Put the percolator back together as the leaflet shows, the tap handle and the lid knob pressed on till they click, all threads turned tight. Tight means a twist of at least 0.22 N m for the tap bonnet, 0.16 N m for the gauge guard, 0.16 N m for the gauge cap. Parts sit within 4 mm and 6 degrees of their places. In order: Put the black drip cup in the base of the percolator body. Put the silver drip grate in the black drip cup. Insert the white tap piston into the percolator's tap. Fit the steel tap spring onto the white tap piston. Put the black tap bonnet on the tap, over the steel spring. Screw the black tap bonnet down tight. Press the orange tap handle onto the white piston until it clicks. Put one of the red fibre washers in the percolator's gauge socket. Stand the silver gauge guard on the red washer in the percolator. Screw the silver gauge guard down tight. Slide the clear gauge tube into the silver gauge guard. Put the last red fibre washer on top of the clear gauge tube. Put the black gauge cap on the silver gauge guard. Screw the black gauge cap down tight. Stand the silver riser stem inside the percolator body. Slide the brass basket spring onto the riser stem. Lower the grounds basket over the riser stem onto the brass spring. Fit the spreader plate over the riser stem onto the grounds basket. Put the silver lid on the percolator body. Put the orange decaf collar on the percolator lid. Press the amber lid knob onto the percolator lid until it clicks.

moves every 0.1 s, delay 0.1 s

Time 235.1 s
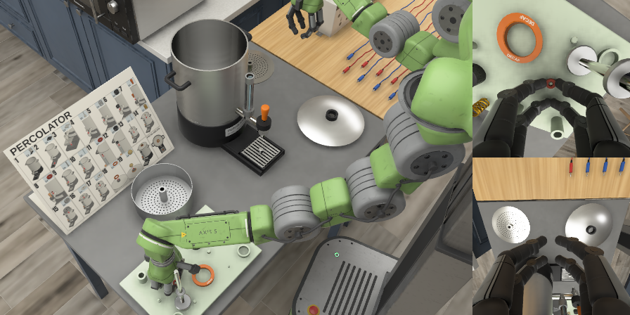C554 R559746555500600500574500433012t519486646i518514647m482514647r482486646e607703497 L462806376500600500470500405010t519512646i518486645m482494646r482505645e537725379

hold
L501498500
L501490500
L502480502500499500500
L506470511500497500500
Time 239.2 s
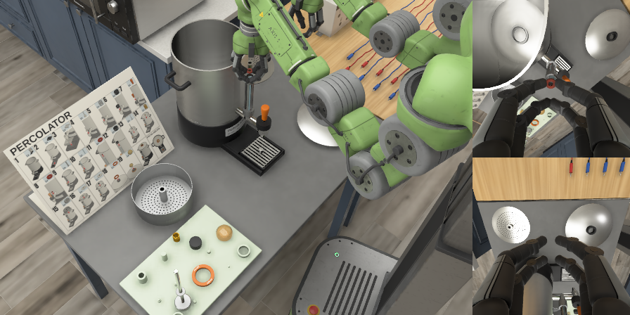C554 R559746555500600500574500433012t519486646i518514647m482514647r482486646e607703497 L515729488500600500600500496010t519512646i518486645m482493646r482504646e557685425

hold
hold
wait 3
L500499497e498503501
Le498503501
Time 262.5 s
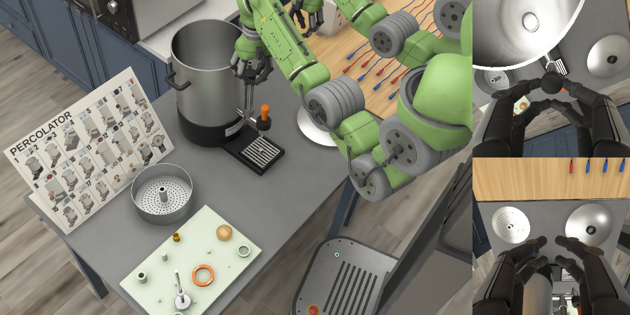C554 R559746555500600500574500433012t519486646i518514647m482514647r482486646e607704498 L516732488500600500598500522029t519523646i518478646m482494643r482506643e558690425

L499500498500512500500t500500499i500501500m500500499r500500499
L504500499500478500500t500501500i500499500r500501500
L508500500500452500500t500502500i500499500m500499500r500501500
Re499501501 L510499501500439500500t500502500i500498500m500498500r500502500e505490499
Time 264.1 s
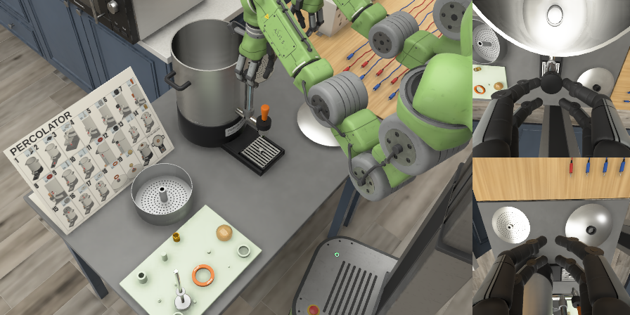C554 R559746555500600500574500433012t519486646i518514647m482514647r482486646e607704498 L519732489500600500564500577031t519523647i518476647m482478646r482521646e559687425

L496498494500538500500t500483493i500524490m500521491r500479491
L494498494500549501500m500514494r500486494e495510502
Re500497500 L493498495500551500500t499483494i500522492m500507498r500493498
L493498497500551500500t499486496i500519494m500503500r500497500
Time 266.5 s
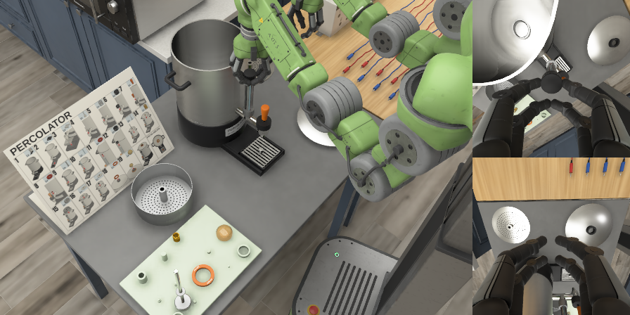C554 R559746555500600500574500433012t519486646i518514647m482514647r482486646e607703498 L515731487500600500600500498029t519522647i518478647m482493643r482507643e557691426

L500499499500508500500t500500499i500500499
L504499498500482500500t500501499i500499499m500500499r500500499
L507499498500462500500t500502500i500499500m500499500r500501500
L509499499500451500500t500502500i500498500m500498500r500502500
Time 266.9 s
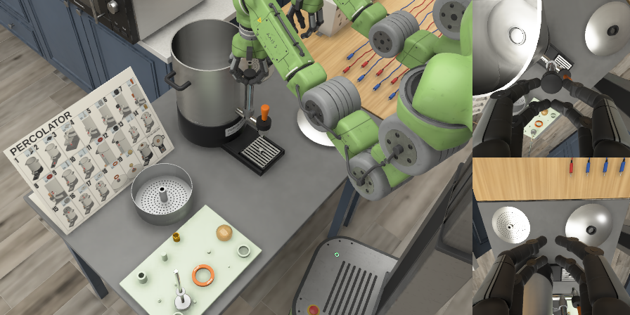C554 R559746555500600500574500433012t519486646i518514647m482514647r482486646e607703498 L515731488500600500600500497032t519524646i518476646m482492642r482507642e556691426

L509499500500448500500t500504500i500496500m500493501r500507501e505493499
L507499502500449500500t500503500m500486503r500514503
L506500503500453500500t500497500i500503500m500489504r500511504e502498502
L504500502500469501500
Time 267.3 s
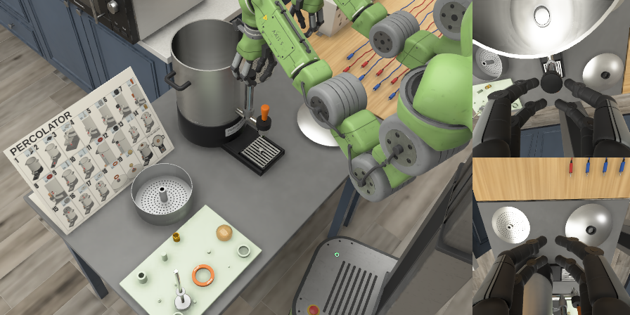C554 R559746555500600500574500433012t519486646i518514647m482514647r482486646e607703498 L518731489500600500577500563039t519528646i518473646m482483644r482517644e558687425

hold
Li500501500
L500499497501504500500t500494498i500509497m500509497r500491497
L498499496501520500500t500488496i500518494m500518493r500482494
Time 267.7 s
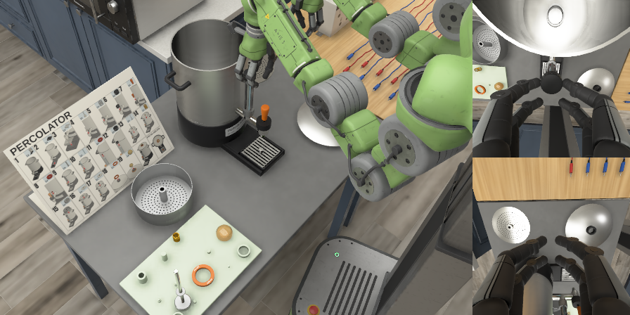C554 R559746555500600500574500433012t519486646i518514647m482514647r482486646e607704498 L519732489500600500564501577032t519524646i518476646m482479646r482520646e559687425

L496499494500539500500t500483494i500524490m500523490r500477490
Re499499501 L494499494500549500500i500523491m500516493r500484493e494511503
L493499495500551500500t500483494i500524491m500510496r500490496e494507502
L493498497500551500500t500485495i500521493m500507498r500493498e494501502
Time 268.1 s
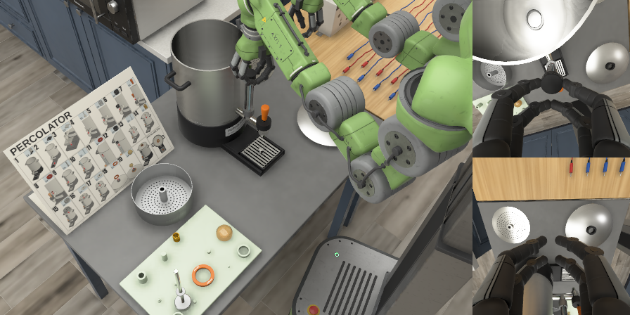C554 R559746555500600500574500433012t519486646i518514647m482514647r482486646e607703498 L517732488500600500594500534028t519522646i518478646m482494641r482506641e558690425

L494498498500548500500t500489497i500515496m500504499r500496499
L496499498500531500500t500496499i500505499m500502499r500498499
L499499498500509500500t500501500i500500499m500500499r500500499
L504499498500482500500t500502499i500499499m500499499r500501499
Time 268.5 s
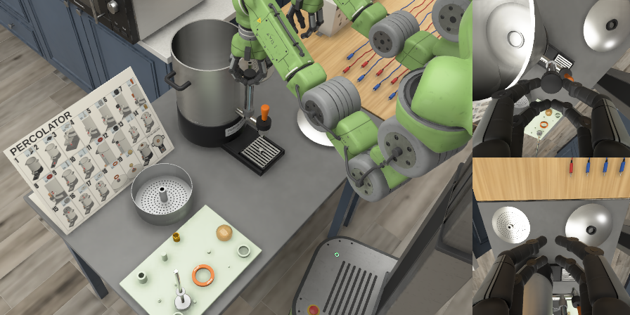C554 R559746555500600500574500433012t519486646i518514647m482514647r482486646e607703497 L515732488500600500598500480030t519523646i518477646m482494642r482507642e556691426

L507499498500461500500i500499499m500498499r500502499
L509499499501451500500t500502500i500498500m500498500r500502500e505491498
L508499500500449500500t500503500i500498500m500497500r500503500e504496500
L508500502500449500500i500498500e502498502
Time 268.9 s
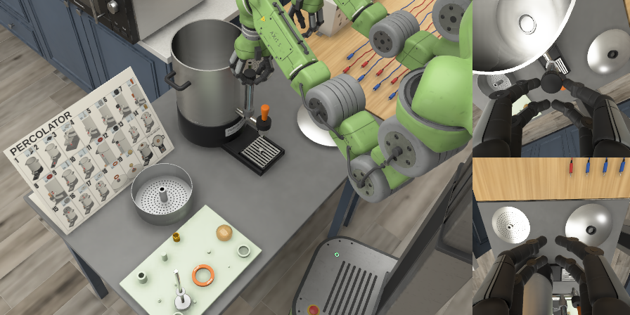C554 R559746555500600500574500433012t519486646i518514647m482514647r482486646e607703497 L517731488500600500595500533034t519525646i518475646m482492641r482509641e558688425

L507500503500452500500t500501500m500492502r500508502e502499503
L504499502500469500500t500499501i500500501m500488504r500513504
Lm500487504r500513504
Lm500490503r500510503
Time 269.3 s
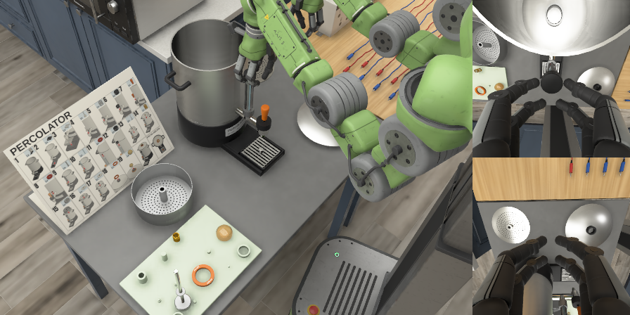C554 R559746555500600500574500433012t519486646i518514647m482514647r482486646e607703497 L519731489500600500564500577037t519527646i518474646m482482644r482518644e559687425

Lm500494502
Lt499497500i500503500m500500501r500499501
Lt499495500i500505500m500503501r500496501
Lm500504500r500496500
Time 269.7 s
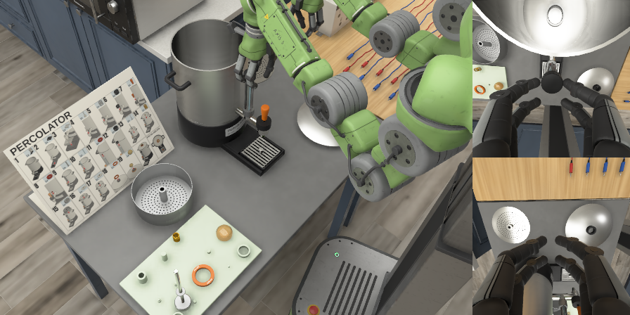C554 R559746555500600500574500433012t519486646i518514647m482514647r482486646e607703497 L519731489500600500564500577033t518525647i518475647m482476646r482524646e559687425

L501500499t500497499i500504499m500503499r500497499
L500500498500503500500t500492497i500512496m500511496r500489496
L498500496500520500500t500485494i500522491m500519492r500481492
L496500494501538500500t500484494i500524490m500519492r500481492
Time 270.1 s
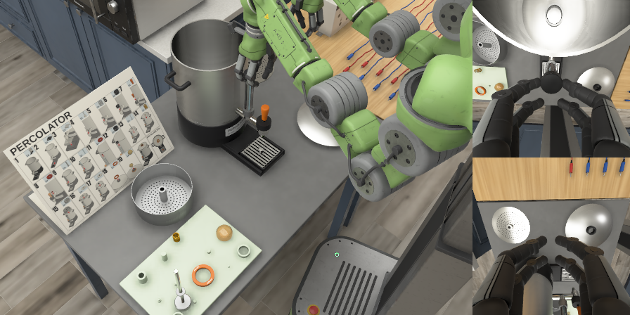C554 R559746555500600500574500433012t519486646i518514647m482514647r482486646e607703497 L519732489500600500567500574029t518523646i518478646m482484644r482516644e559687425

Re499499501 L494500494501548500500t500482494i500526490m500514495r500486494e495513501
L493499495500551500500t500483494i500524491m500506498r500494498e495508501
L493499497500551500500t500485495i500521493m500503500r500497500e495501502
L493499498500548500500t500489497i500515496m500501500r500498500
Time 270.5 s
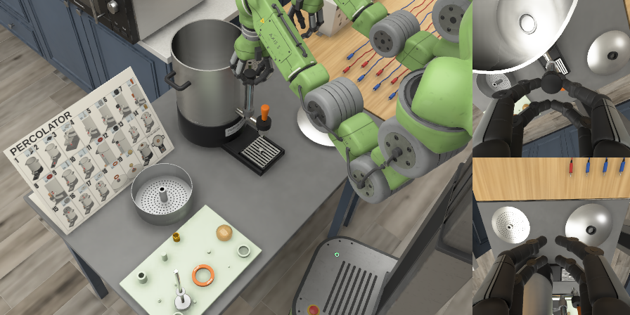C554 R559746555500600500574500433012t519486646i518514647m482514647r482486646e607703497 L516732488500600500599500517028t518522646i518478646m482494641r482506641e557691425

L496499498500531500500t500496499i500505498r500499499
L500499498500509500500t500501500i500500499m500500499r500500499
L504500498500482500500i500499499m500499499r500501499
L507500498500461501500t500502500i500499500m500498500r500501500
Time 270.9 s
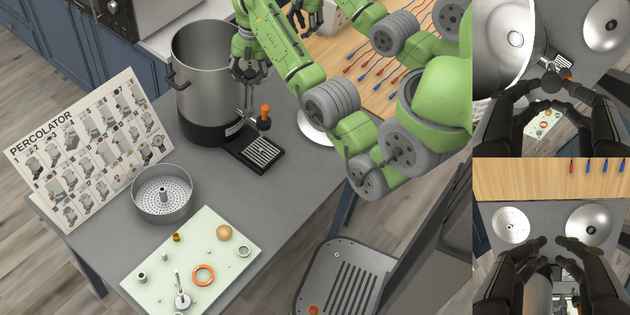C554 R559746555500600500574500433012t519486646i518514647m482514647r482486646e607703497 L515732488500600500599500484031t518523647i518476646m482493641r482507641e556691426

L509499499500451501500t500502500i500498500m500498500r500502500
Re499499501 L508499501500449500500t500504499i500497500m500497500r500503500e503496500
L507499502500450500500t500502500r500503500e502497502
Re498503502 L506499503500453500500t500497501i500502501m500489506r500512506e501500503
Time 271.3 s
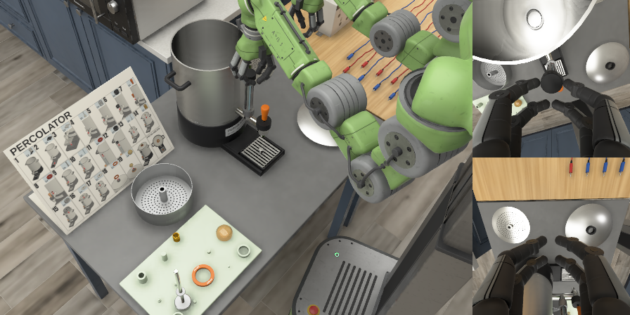C554 R559746555500600500574500433012t519486646i518514647m482514647r482486646e607702497 L518732488500600500587500550037t518527646i518474646m482490641r482509641e558688425

L504499502501469500500t500496501i500504501
Lt500495500m500492504r500508504
Lt500498499i500502499m500500501r500500501
L500499497500504500500t500493498i500509497m500509497r500490497
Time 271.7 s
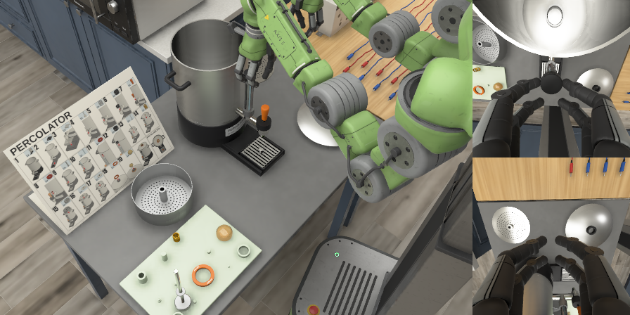C554 R559746555500600500574500433012t519486646i518514647m482514647r482486646e607703498 L519732489500600500564500577032t518524647i518476647m482480646r482520647e559688425

L498499495500520500500t500488496i500516494m500516494r500484494
L496499494500538500500t500487496i500517494m500515494r500484494
L494499494500549500500i500515495m500509497r500491497
L493499495500551500500t500491497i500511497m500500501r500500501
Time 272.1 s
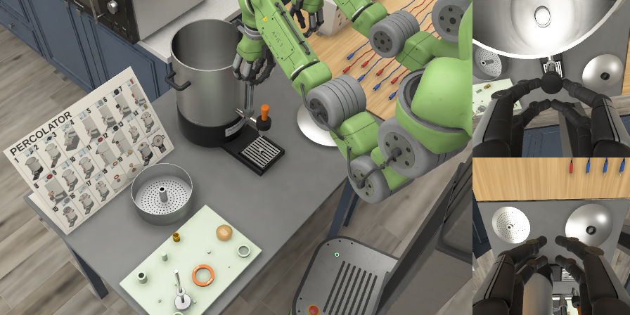C554 R559746555500600500574500433012t519486646i518514647m482514647r482486646e607703498 L518732488500600500586500550029t518522647i518478646m482494642r482506642e558689425

L493499497500551500500t500493498i500508498m500497502r500503502
L494499498500547500500t500495499i500505499r500503501e495502502
L496499498500530500500t500498500i500502500m500500499r500500499
L499499498500509501500t500501500i500500499
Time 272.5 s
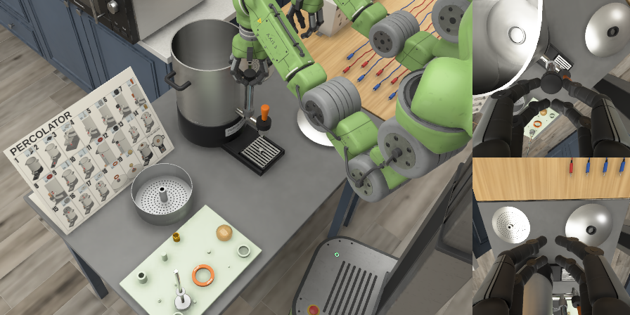C554 R559746555500600500574500433012t519486646i518514647m482514647r482486646e607703497 L515732488500600500599499485030t519523647i518477647m482491644r482509644e556691426

L504499498501482501500i500500499m500500499
L507499498501461500500t500502500i500499500m500499500r500501500
L508499499500451500500t500502499i500498500m500498500r500503500
L508499501500450500500t500505499i500495500m500492501r500508501
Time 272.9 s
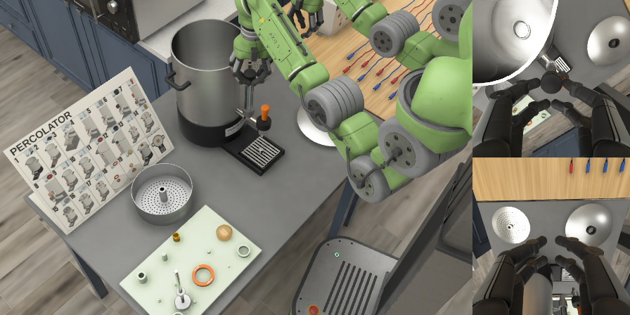C554 R559746555500600500574500433012t519486646i518514647m482514647r482486646e607703497 L516732487500600500599500516033t519525647i518475646m482491642r482508643e557689425

L508499502500450500500t500503500i500496500m500486503r500514503
L507500503500453500500t500497500i500503500m500490504r500510504
L504500502500470500500i500504500
Lt500495500i500504500
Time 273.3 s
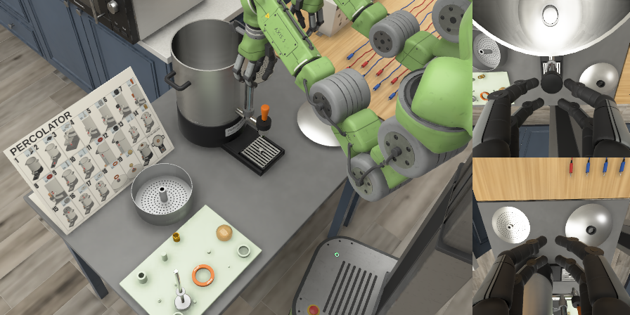C554 R559746555500600500574500433012t519486646i518514647m482514647r482486646e607703498 L519732489500600500567500574036t519526646i518474646m482480646r482520646e559684424

Lt500496500i500504500
L500499497501503500500t500497499i500505499m500505498r500495498
L498499495500520500500t500491497i500514496m500515495r500485495
L496499494500538500500t500484494i500522492m500522491r500477491
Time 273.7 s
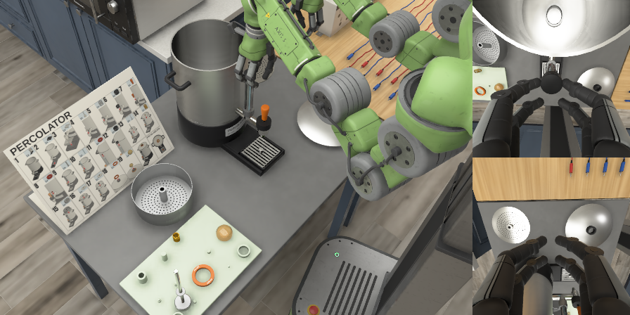C554 R559746555500600500574500433012t519486646i518514647m482514647r482486646e607703497 L519732489500600500567500574030t519523647i518477646m482482646r482518646e559683424

L494499494500549500500t500483493i500522491m500519491r500480491
L494499495500551500500t500483494i500522492m500511496r500489496
L493499497500550500500t500487496i500517494m500504499r500496499
L493499498500547500500t500491498i500511497m500502500r500498500
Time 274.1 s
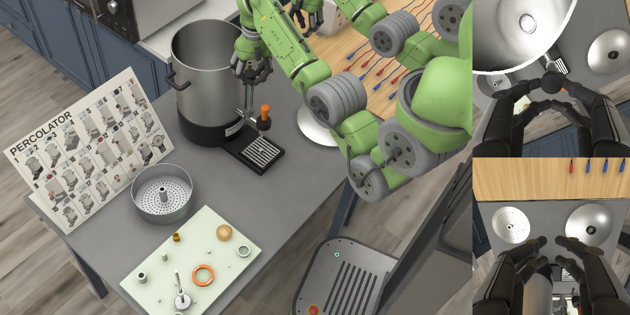C554 R559746555500600500574500433012t519486646i518514647m482514647r482486646e607703497 L516732488500600500599500516028t519522646i518478646m482494642r482506642e558686424

L496499498501531500500t500497499i500504499m500501499r500499499
L500499498501509500500t500500499i500500499m500500499r500500499
L504499498500482500500t500501500i500499500m500499499r500501499
L507499499500461500500t500502500i500499500m500499500r500501500
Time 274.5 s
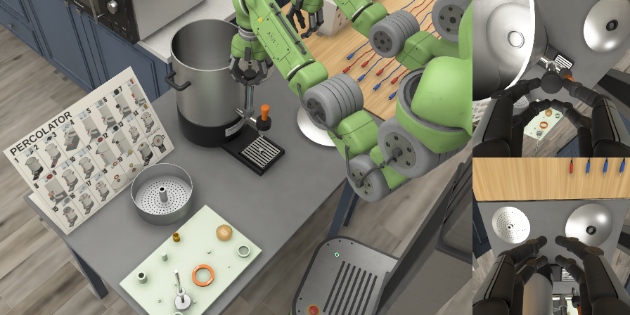C554 R559746555500600500574500433012t519486646i518514647m482514647r482486646e607703497 L515732488500600500599500484031t519523646i518476646m482493642r482507642e557688425

L508499499500451500500t500502500i500498500m500498500r500502500
L508500500500450500500t500504500i500497500m500497500r500503500
L508499502500450500500t500503500m500493501r500507501
L507499503500453500500t500501500i500499500m500487503r500513503
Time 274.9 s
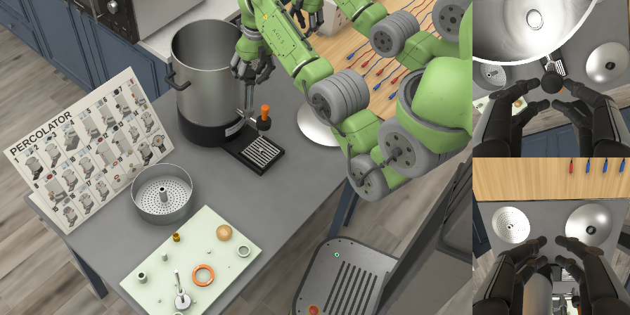C554 R559746555500600500574500433012t519486646i518514647m482514647r482486646e607703497 L518732488500600500587500549037t519527646i518474646m482490642r482509642e559684424

L504499502500469500500t500499500m500487504r500514504
Lm500489503r500511503
Lm500494502
Lm500496501r500503501
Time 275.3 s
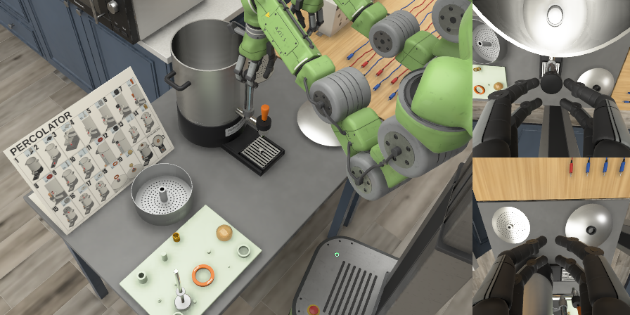C554 R559746555500600500574500433012t519486646i518514647m482514647r482486646e607703498 L519732489500600500564500577037t519527646i518473646m482476646r482524646e559683424

Lt499498500i500502500m500501501r500499501
Lt499495500i500504500m500504500r500496500
Re499499501 Li500504500r500496500e499506501
Lt500499500i500504500m500503500r500497500
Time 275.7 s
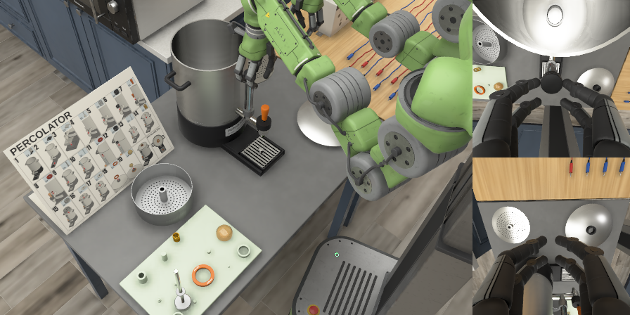C554 R559746555500600500574500433012t519486646i518514647m482514647r482486646e607703497 L519732489500600500564500577032t518524647i518476646m482477646r482523646e559683424

L500499497500504500500t500495498i500508498m500507498r500493498
L498499495500521500500t500488496i500517494m500516494r500484494
L495500494500541500500t500482493i500524490m500522490r500478490
L493499494500553500500i500523491m500517493r500483493
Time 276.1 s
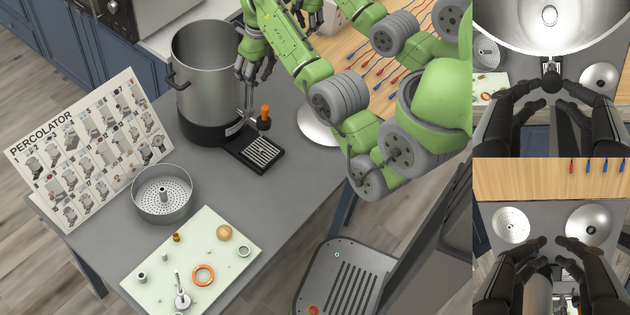C554 R559746555500600500574500433012t519486646i518514647m482514647r482486646e607703497 L518732488500600500577500563029t518523646i518478646m482488643r482511643e559685424

L493499495500555500500t500481493i500524491
L492499497500555500500t500483494i500522492m500507498r500493498
L493499498501551500500t500488497i500517495m500505499r500495499
L495499499501533500500t500496499i500506498m500502499r500498499
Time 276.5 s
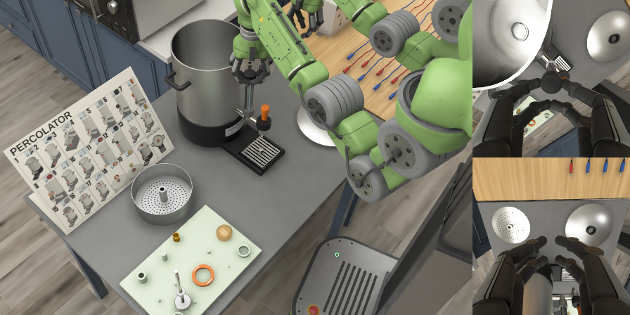C554 R559746555500600500574500433012t519486646i518514647m482514647r482486646e607703497 L515732488500600500600500492028t518522646i518478646m482494641r482506641e557688425

L499499498500510500500t500501500i500500499m500500499r500500499
L504499498500481500500t500501499i500499499m500499499r500501499
L507499498500458500500t500502500i500499500m500498500r500502500
L509500499500447500500t500502500i500498500m500498500r500502500
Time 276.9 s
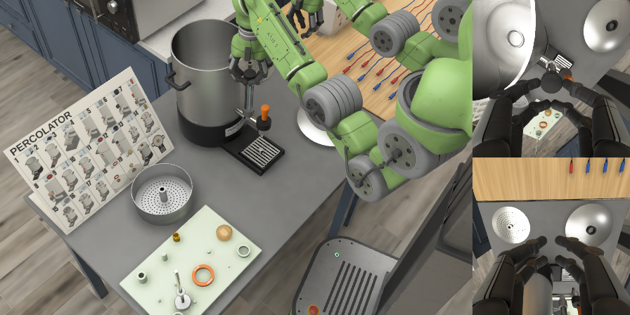C554 R559746555500600500574500433012t519486646i518514647m482514647r482486646e607703497 L515732488500600500600500491032t518524646i518476646m482492641r482507641e556689425

L509499500500445500500t500503500m500497500r500503500
L509499502500446500500
L507499503500449500500t500498501i500501501m500488506r500512506
L504500502500467500500t500496501i500503501
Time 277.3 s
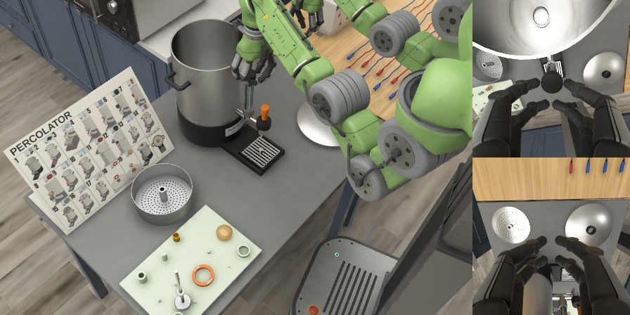C554 R559746555500600500574500433012t519486646i518514647m482514647r482486646e607703497 L518732488500600500578500563037t518527646i518474646m482489641r482510641e559684424

L502499500500487500500t500496500i500504501m500492504
L501499498t500498499i500501499m500500501r500500501
L500499497500504500500t500494498i500507498m500508498r500492498
L498499495500522500500t500490496i500514495m500515494r500485494
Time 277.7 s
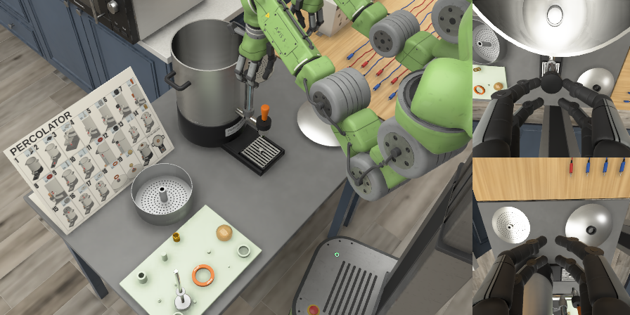C554 R559746555500600500574500433012t519486646i518514647m482514647r482486646e607703497 L519732489500600500564500577032t518524647i518476646m482481647r482519647e559683424

L495499494500541500500t500484494i500521492m500520491r500479491
L493499494501552500500t500486495i500518493m500513494r500487494
L493499495501555500500t500487496i500517494m500506498r500494498
L492499497500555500500t500489497i500514496m500503500r500498500
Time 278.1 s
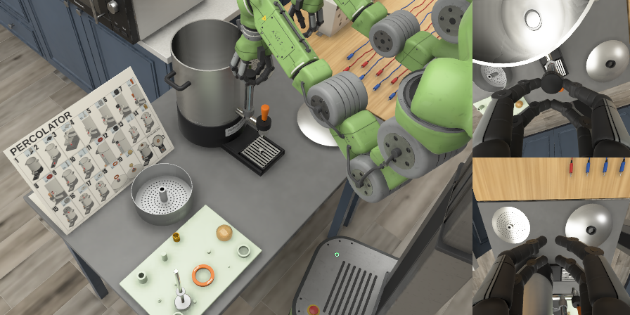C554 R559746555500600500574500433012t519486646i518514647m482514647r482486646e607703497 L517732488500600500595500530028t519522646i518478646m482494641r482506642e558686424

L493499499500551500500t500493498i500510497m500501500r500499500
L496499499500533501500t500498499i500504499
L500499498501509501500t500501500i500500499m500500499r500500499
L504499498500481500500t500501500i500499500m500499499r500501499
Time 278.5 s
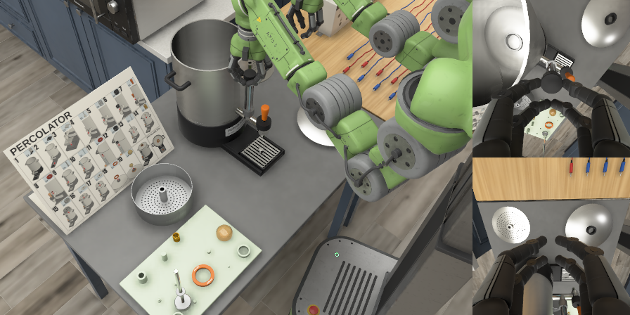C554 R559746555500600500574500433012t519486646i518514647m482514647r482486646e607703497 L514732488500600500596500473030t519523646i518478646m482493642r482507643e556689425

L507499498500459500500t500502500i500499500m500498500
L509499499500448500500t500502500i500498500m500497500r500502500
L509499500500445500500t500503500i500497500m500497500r500503500
L508499502500445500500t500501500
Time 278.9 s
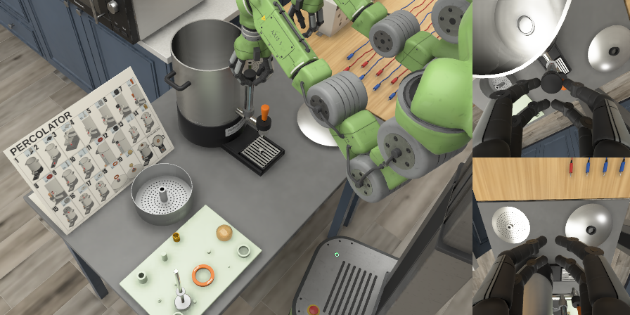C554 R559746555500600500574500433012t519486646i518514647m482514647r482486646e607703497 L517732488500600500596500529035t519526646i518475646m482491642r482508642e558685424

L507499503501449500500t500497501i500502501m500489505r500512505
L505500502501467500500t500496501i500504501
L502499499500487500500t500495500
Lt500497499i500503499m500501500r500499500
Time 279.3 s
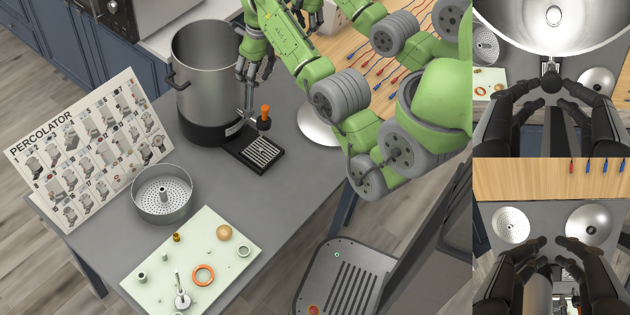C554 R559746555500600500574500433012t519486646i518514647m482514647r482486646e607703497 L519732489500600500564500577032t519524647i518476647m482481646r482519646e559683424

L500499498500504500500t500497499i500504499m500499500r500501500
L498500496500522500500t500496499
L495499494500541500500i500504499
L493499494500552500500t499495499i500505499
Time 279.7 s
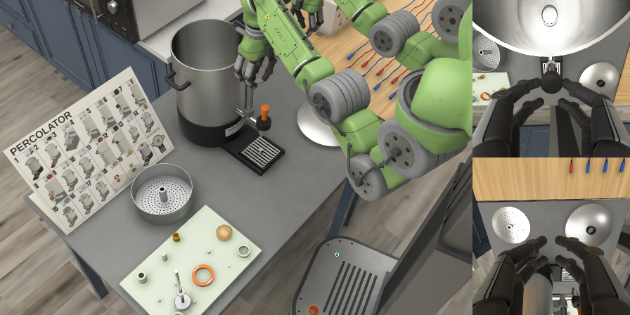C554 R559746555500600500574500433012t519486646i518514647m482514647r482486646e607703497 L518732489500600500577500563030t519523647i518477647m482480646r482520647e559684424

L492500495500555500500
L492500497500555500500i500505499
L493499498501552500500t500498499i500502499m500496500r500504500
L495499498501533500500t500501499i500499500m500494500r500506500
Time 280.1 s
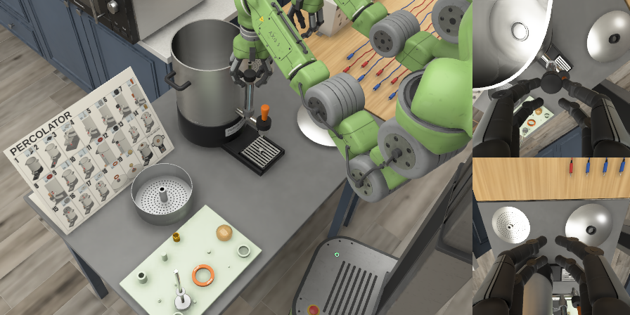C554 R559746555500600500574500433012t519486646i518514647m482514647r482486646e607703497 L515732488500600500600500492030t518523647i518477647m482480646r482520647e557687425

L499499498500509500500t500502498i500499499
L504499498500480500500t500502499i500498500
L508499499500459500500
L509500499500448500500t500502501i500498500
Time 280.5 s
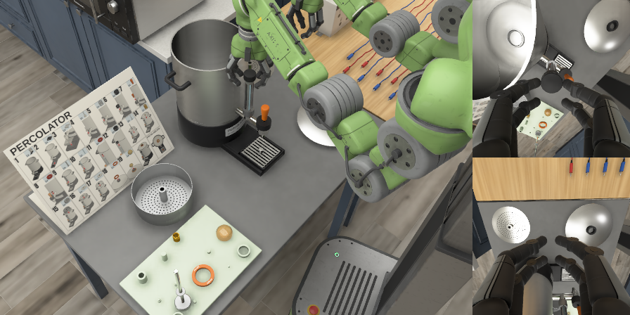C554 R559746555500600500574500433012t519486646i518514647m482514647r482486646e607703497 L515732487500600500600500491034t518525646i518475646m482474647r482526647e557688425

L509499500500445500500
L508499502500445500500
L507499503500449500500
L505500502500467500500
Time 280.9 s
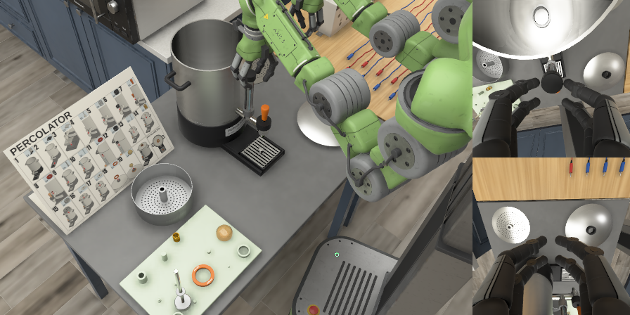C554 R559746555500600500574500433012t519486646i518514647m482514647r482486646e607703497 L518732488500600500578500563037t518527647i518474646m482474647r482526647e559683424

L502499500500487500500
Le498516503
Le498517503
hold
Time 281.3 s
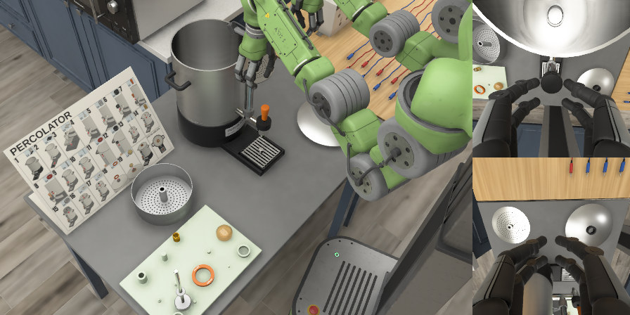C554 R559746555500600500574500433012t519486646i518514647m482514647r482486646e607703497 L519732489500600500564500577037t518527647i518474646m482474647r482526647e559684425

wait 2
Lt500497500i500502500m500503500r500497500
Lt500495500i500505500m500505500r500495500
L501500498t500495500r500495500
L500500498500504500500t500499500i500501500m500501500r500499500
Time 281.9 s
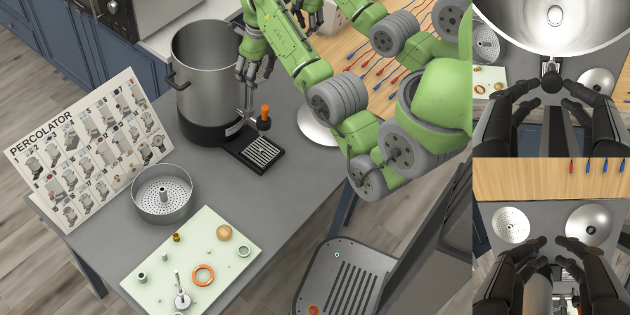C554 R559746555500600500574500433012t519486646i518514647m482514647r482486646e607703497 L519732489500600500564500577033t518524647i518475646m482476647r482524647e559686425

L498500496500520500500t500493498i500509497m500509497r500491497
L496500495500539500500t500487495i500519493m500517493r500482493
L494500494501549500500t500483493i500524490m500522491r500478491
L493500495501551500500m500515494r500485494
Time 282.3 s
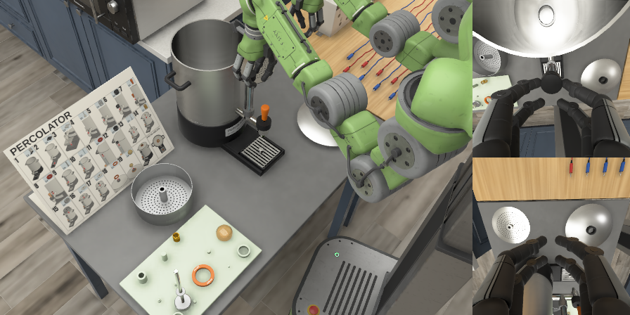C554 R559746555500600500574500433012t519486646i518514647m482514647r482486646e607703497 L518732488500600500582500557029t518522646i518477646m482486644r482514644e558688425

L493499497500552500500t500483494i500525491
L493499498500548500500t500488496i500518495m500504499r500496499
L496499499500531500500t500496499i500506498m500501499r500498499
L499499498500509500500t500501500i500499500m500499500r500500499
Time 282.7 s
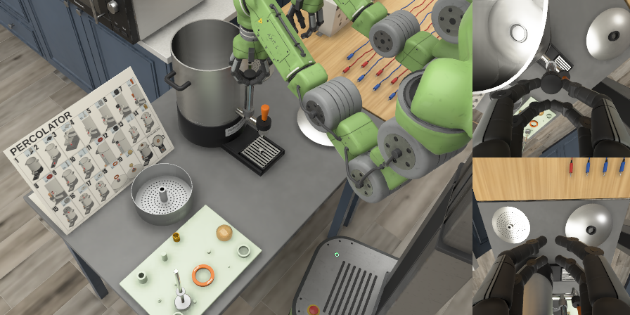C554 R559746555500600500574500433012t519486646i518514647m482514647r482486646e607703497 L515732488500600500599500489028t518522646i518478646m482494641r482506641e556691426

L504499498500482500500t500501500r500501500
L507500498500461500500t500502500i500499500m500498500r500502500
L509500499500450500500t500502500i500498500m500498500r500503500e505492498
L508499500500448500500t500503500i500497500m500497500r500503500e504496500
